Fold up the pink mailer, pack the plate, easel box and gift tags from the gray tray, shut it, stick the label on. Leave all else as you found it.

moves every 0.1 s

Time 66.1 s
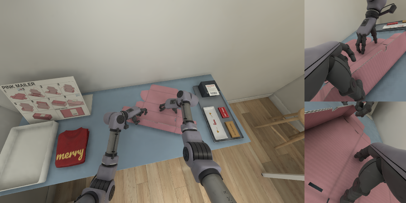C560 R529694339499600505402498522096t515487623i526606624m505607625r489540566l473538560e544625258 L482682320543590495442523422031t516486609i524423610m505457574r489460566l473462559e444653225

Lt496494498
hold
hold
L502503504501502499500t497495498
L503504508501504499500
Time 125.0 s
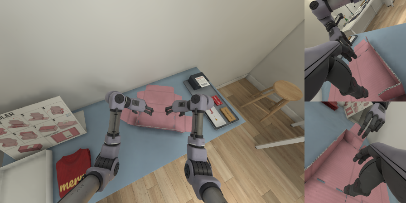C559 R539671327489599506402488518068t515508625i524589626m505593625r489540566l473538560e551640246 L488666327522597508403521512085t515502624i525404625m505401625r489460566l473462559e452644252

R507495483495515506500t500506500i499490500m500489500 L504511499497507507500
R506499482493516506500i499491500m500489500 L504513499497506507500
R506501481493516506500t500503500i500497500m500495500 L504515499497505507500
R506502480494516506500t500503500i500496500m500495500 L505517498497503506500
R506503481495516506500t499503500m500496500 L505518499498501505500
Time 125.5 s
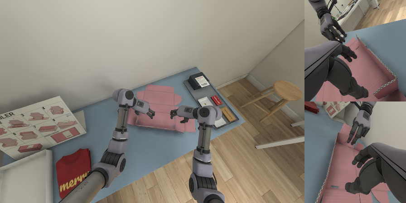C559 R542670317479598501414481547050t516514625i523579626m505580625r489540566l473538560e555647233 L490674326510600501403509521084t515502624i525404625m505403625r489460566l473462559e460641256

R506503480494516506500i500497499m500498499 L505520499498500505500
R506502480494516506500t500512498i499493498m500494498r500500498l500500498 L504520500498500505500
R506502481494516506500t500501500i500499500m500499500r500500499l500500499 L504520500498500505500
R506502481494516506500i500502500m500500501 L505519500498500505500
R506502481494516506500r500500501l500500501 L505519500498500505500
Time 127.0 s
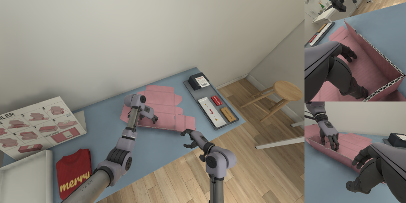C559 R550675287449586504490490599044t515517625i523577625m505576625r489540566l473538559e562652182 L494693326496600495402497522082t515502624i525404625m505405623r489460566l473462559e466638258

R502542497499503501500 L497518493m500497504
R501529499 L497518493m500496505
R500510498
Lm500496505
Lm500495505
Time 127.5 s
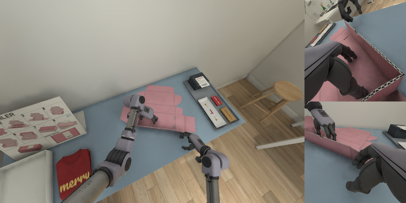C559 R551688286448585505495491599044t515517625i523577625m505576625r489540566l473538559e561652180 L494694325499600496402500522082t515502624i525404625m505406623r489460566l473462559e465639257

L497518493m500494505
Lm500493505
Lm500493505
R501500497
Lm500494505
hold
R501500497
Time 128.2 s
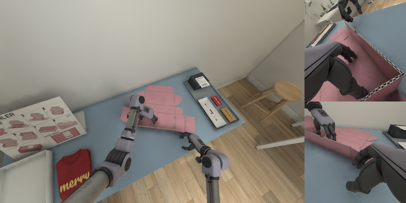C559 R551688286448585505495491599044t515517625i523577625m505576625r489540566l473538559e561652180 L494693325499600496402500522082t515502624i525404625m505406624r489460566l473462559e465639257

hold
R502500505 L498518492m500493504
R503501519 L499517491
R503501528 L499517490
R503501528m500501500 Lm500492504
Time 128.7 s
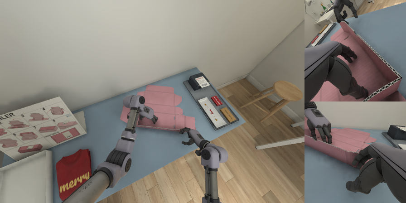C559 R552688295448585505495491599044t515517625i523577625m505575625r489540566l473538559e561653188 L494693325499600497402499521082t515502624i525404625m505407625r489460566l473462559e466639256

R501501526499500500500 Lm500491503
R497500524499501501500 Lm500490503
R492498521498502502500
R489497518497503503500i500502501 Lm500489503
R485496514497504504500
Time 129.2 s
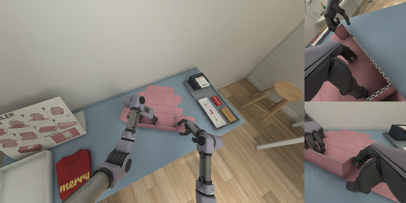C559 R548687309445583504498494600044t515517625i523575625m505577625r489540566l473538559e556654203 L494693325498600497402499521082t515502624i525404625m505407625r489460566l473462559e466639256

R483496508496504505500 Lm500488503
R482497503496504505500i500502500 Lm500488502
R482497500497504505500 Lm500488502
R487499497498503503500 Lm500487502
R495500497
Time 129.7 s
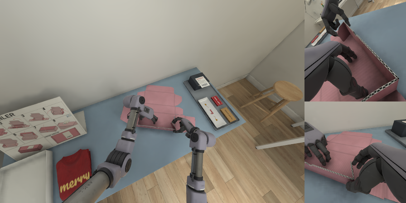C559 R539685311439579503505500600046t515516625i523577625m505577625r489540566l473538559e547653207 L494693325498600497402499521083t515502624i525404625m505405625r489460566l473462559e466639256

hold
Lm500488502
Lm500487502
Rt501501500
hold
R501502496t501502499 Lm500487502
Lm500486502
Ri500499500
Rt500501500
Ri500498500
Rt499500500i500499500m500498500 Lm500486501
R497501499499501501500m500495500
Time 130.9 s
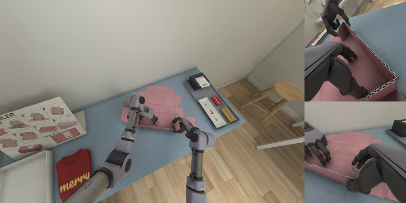C559 R539685311439579504505499600045t515517624i523577626m505576625r489540566l473538559e546653206 L494693325498600497402499521083t515502624i525404625m505405625r489460566l473462559e466639256

R493501501499501502500t500499500m500492500 Lm500485501
R493501499500501501500i500501500m500490500
R497501496m500489500
R498501494i500499500 Lm500486502
R499501494t501511499i499494499m500499498r500500499l500500499
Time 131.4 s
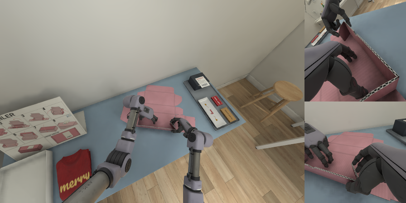C559 R536685311437578504507500600040t515515624i523577625m505563626r489540566l473538559e543653206 L494693325498600497402499520083t515502624i525404625m505404624r489460566l473462559e466639256

R499501493t502521496i499489498m500496496r500500497l500500497
R501501493t501516498i499492499m500498498 Lm500487502
R501501494t501510499i499493500m500497500r500500497
R501501495i500494500m500497501r500500497l500500498
R501501494t500505499i500493499m500496500l500500498
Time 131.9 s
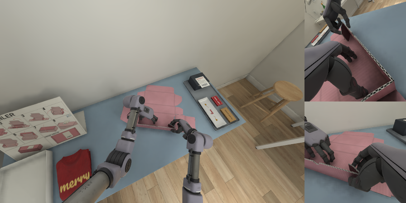C559 R535685310438578504507500600019t515529623i522568625m505559623r489540562l473538556e542653205 L494693325498600497402499520083t515502624i525404625m505404624r489460566l473462559e466639256

R501501494t500506499i500493499m500495500r500500497l500500498
R501501494t500508499i500494499m500495499l500500498
Rt501509498m500495498r500501497l500501498
Rt501510497i500496499m500494497l500501498
R502500497t501511496m500494497r500501498l500501498
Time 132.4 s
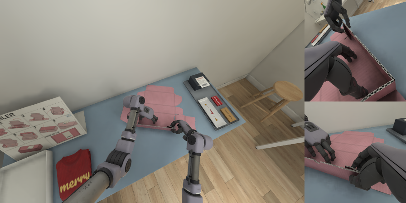C559 R535685308437578504507500600008t515534622i522560624m505555623r488541558l473538553e542653204 L494693325498600497402499520083t515502624i525404625m505404624r489460566l473462559e466639256

R502500497t501509498i500496499m500493498r500501498 Lm500487502
Rt501503500i500499500m500495499l500501499
Rt500502500m500496499
Rt500501499i500501500m500499499r500500501 Lm500488502
Rt500501499i500501500m500501499l500499501
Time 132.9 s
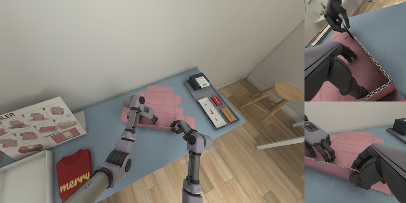C559 R535685308437578504507500600005t515536623i521558623m505553624r488542556l472540551e542653204 L494693325498600497402499520083t515502624i525404625m505404624r489460566l473462559e466639256

Rt500500499i500502500m500502499
Ri500502500
Rt500500499i500502500m500501499
Rt500498499i500504500m500503500
Rt500497499i500505500m500504500 Lm500488503
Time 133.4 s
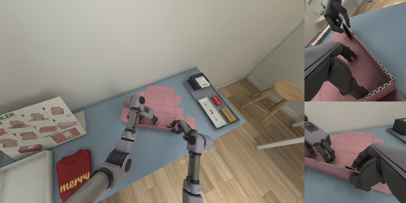C559 R535685308437578504507500600011t514533622i522561623m505557623r488542557l473539552e542653204 L494693325498600497402499520083t515502624i525404625m505404624r489460566l473462559e466639256

Rt500498500
Rm500501500
R501500497t501500500
R502496498t501501500i500500501
R504489499
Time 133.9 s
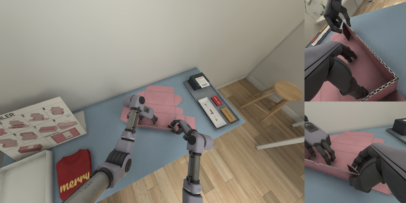C559 R535684308437578504507500600018t515529622i522566624m505559623r488542557l473539552e542653204 L494693325498600497402499521083t515502624i525404625m505405625r489460566l473462559e466639256

R510481500t500502500 Lm500487502
R515476500t500503500i500498500
R518473500t500504499
R516476499t500501500m500503501r500499502l500500502 Lm500487502
R510486498t500497502i500502501m500507502r500499505l500499504
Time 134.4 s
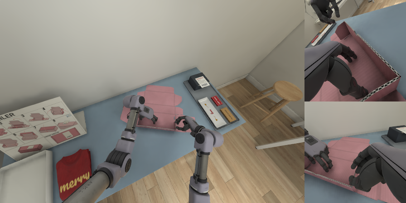C559 R542672310438578504507500600015t515532622i522564624m505559623r488542557l473539552e549654207 L494693325498600497402499521083t515502624i525404625m505405625r489460566l473462559e466639256

Rt500495502i500503501m500508502r500498506l500499505
R501501496i500503501r500499506l500499504
Rt500497501l500500503 Lm500486502
Ri500502500
Ri500501500r500500501
Rt500498500i500503500
